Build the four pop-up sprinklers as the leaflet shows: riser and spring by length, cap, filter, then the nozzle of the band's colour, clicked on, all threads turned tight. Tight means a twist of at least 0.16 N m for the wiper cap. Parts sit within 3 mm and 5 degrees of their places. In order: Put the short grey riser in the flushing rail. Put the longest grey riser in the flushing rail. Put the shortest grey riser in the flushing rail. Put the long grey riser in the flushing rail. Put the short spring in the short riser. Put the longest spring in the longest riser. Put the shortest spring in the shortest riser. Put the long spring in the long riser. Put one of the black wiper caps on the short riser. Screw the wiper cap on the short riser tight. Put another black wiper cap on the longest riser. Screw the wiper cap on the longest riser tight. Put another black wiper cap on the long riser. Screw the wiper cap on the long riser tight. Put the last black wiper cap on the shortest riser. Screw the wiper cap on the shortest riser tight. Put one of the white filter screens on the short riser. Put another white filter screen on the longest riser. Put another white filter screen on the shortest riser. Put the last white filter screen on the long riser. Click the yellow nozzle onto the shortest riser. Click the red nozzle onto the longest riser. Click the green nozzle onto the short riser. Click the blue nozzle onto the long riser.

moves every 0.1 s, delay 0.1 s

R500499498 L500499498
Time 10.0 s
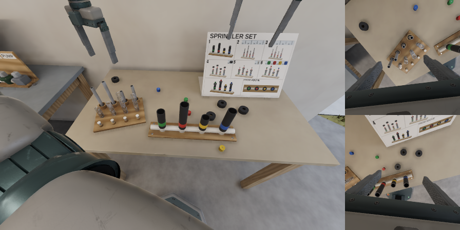C550 R569543373500600500588500452128e586491290 L425565386500600500588500452128e372501319

B500498504
B501492514
B503483527
B505475540
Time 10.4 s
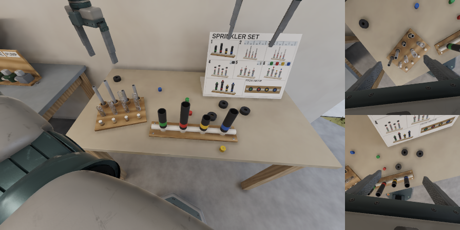C550 R569543372500600500588500452128e586491289 L425565386500600500588500452128e373501320

B506467552
B507461562
B508457570
B509455575
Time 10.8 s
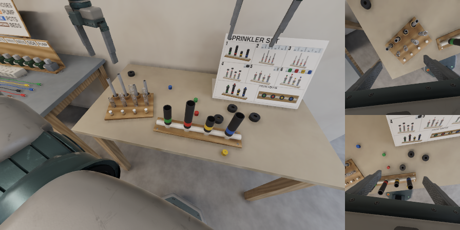C550 R569543372500600500588500452128e586491288 L426565386500600500588500452128e373501323

B510454577
B510454577
B509455574
B508458568
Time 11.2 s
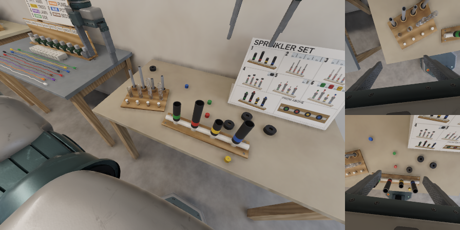C550 R569543373500600500588500452128e585491288 L425565386500600500588500452128e373501324

B507464560
B505470550
B504477537
B502486524
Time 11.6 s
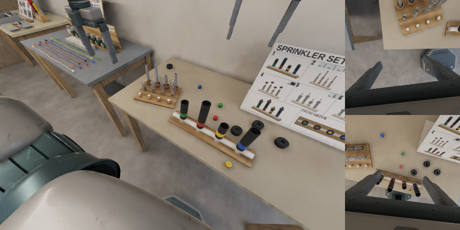C550 R569543373500600500588500452128e584491290 L425565387500600500588500452128e372501322

R501499498 B501494511
L500499499
hold
hold
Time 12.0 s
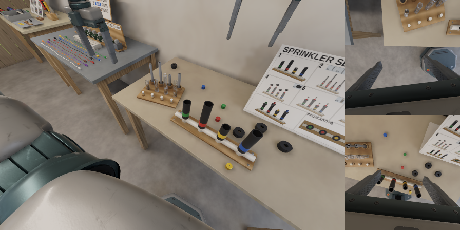C550 R569543373500600500588500452128e585491290 L425565387500600500588500452128e372501319

hold
hold
L500499498
L498499498
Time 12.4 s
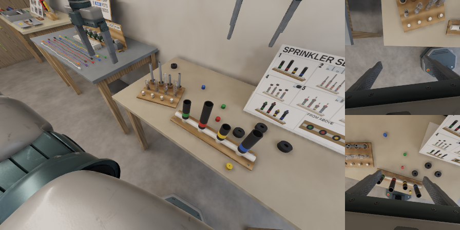C550 R569543372500600500588500452128e585491290 L425565386500600500588500452128e372501319

L496500498500499500500
L494500498500498499500
L492500497
L490500496500497499500e495504496
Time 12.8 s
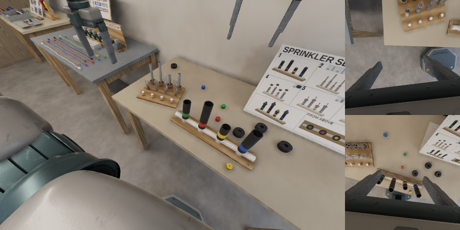C550 R569543372500600500588500452128e585491290 L424565386501600500588499453128e372502319

L489501496500497499500e495503495
L487502495500496499500e493504493
L486503495500496499500e492508494
L484505494500496499500e490510493
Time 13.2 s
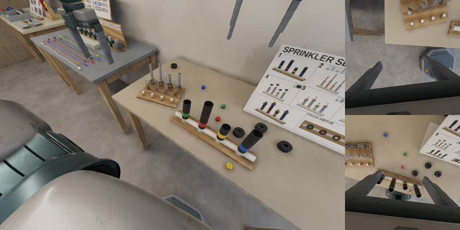C550 R569543372500600500588500452128e585491290 L420566385502600500590498456128e369504317

L484506494500496499500e490512494
L483507494500495498500e489513493
L483508494500495498500e489514493
L484510493499495498500
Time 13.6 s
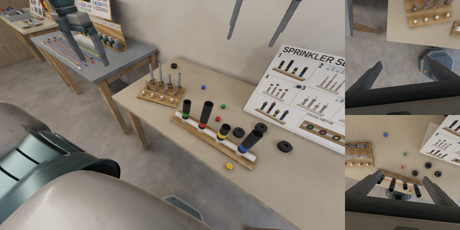C550 R569543372500600500588500452128e586491290 L414569384504600500592496461128e365508313

L485512493499495498500
L486514492499495497500
L487515493499496497500
L489516493498496497500e491524498
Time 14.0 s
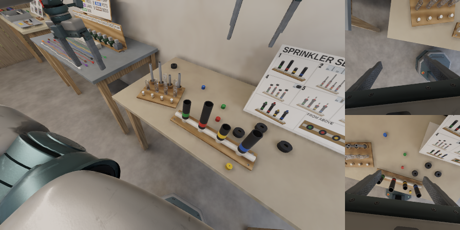C550 R569543372500600500588500452128e586491290 L409573382508600499594492467128e360514310

L492517493498497497500e492526500
L495518494498497497500e493528502
L498519494498497497500e494528503
L500520495498498497500e495529504
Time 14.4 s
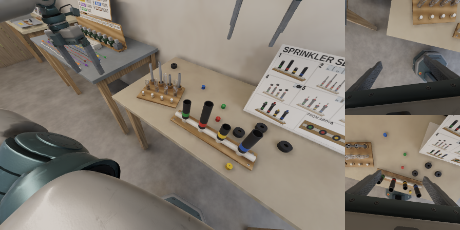C550 R569543373500600500588500452128e586491290 L406580381512599497595487471128e357522309

L503520496498499497500e497530507
L506520497498500497500e499531510
L510519499497500498500e501530512
L513518500498500498500e503531515
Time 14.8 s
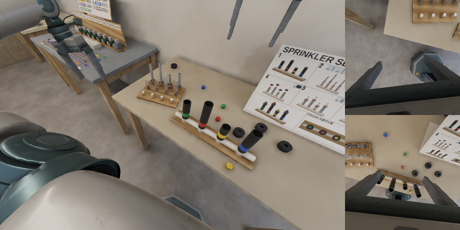C550 R569543373500600500588500452128e586491290 L407587380516599495595483473128e355531309

L515517501498501498500e505528516
L518515501499502498500e505526516
L519513502499503499500e508523518
L521511503499503499500
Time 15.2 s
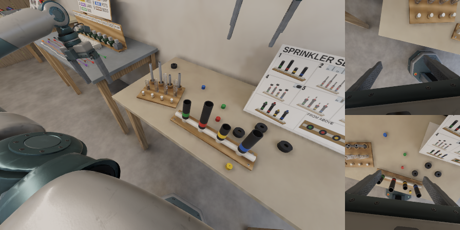C550 R569543372500600500588500452128e586491290 L412593381518598492594480472128e356540313

L522509504499503500500
L523507505500504500500
Re496502503 L523504506500504501500e514513522
L523502506500504501500
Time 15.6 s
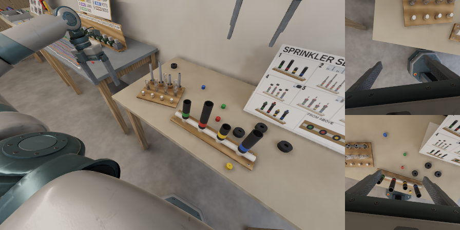C550 R569543372500600500588500452128e586491290 L420596383518598491593480468128e359546319

L524500507501504502500
Re497503503 L526499508501505503500e517504524
L524497507502505503500e516501522
L521495507502504503500e515499520
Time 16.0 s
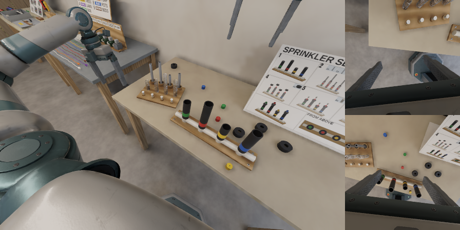C550 R569543372500600500588500452128e585491290 L427597385516598490591482463128e364549326

Re498503503 L519493506502504503500e515497518
L517493506502504503500e515496518
Re498504504 L516491506503504504500e514494516
Re498505504 L515491506503503504500e514493515
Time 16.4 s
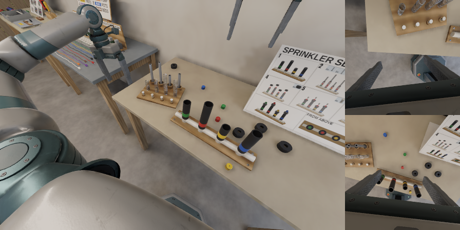C550 R569544372500600500588500452128e586491290 L434596388512599492590486459128e369548332

L514490505503503504500e514492514
L512489505503502504500e513492513
L511489505503502504500e512490511
L509489504503502503500e510492510
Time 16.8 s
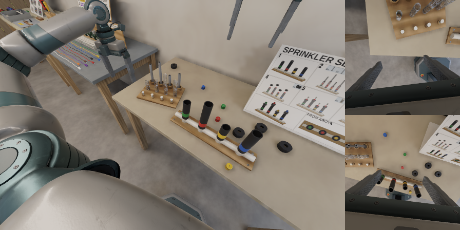C550 R569543372500600500588500452128e586491290 L438593390506600495589492455128e373545337

L508490504503502503500e510492509
L507490503502502503500e509492508
L506492502502501503500e508492507
L505492502502501502500e507494506
